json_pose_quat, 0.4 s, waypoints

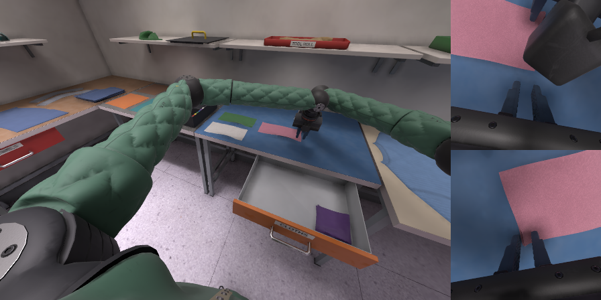R 1001 -67 778, 0 10 -100, 2 99 10, 20. L 867 -61 817, 24 -1 -97, -2 -100 1, 21. Base. Camera 143 34 1266, 69 31 -66, 41 -91 -1
{"right": {"position": [1.001, -0.067, 0.778], "rotation": [0.002, 0.008, 0.999, 0.050], "gripper": 0.020}, "left": {"position": [0.867, -0.061, 0.817], "rotation": [0.004, 0.993, -0.010, 0.122], "gripper": 0.021}, "base": [0.000, 0.000, 0.000]}

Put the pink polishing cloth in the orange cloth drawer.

{"right": {"position": [1.000, -0.067, 0.771], "rotation": [0.003, 0.008, 0.999, 0.049]}, "left": {"position": [0.867, -0.061, 0.816]}}
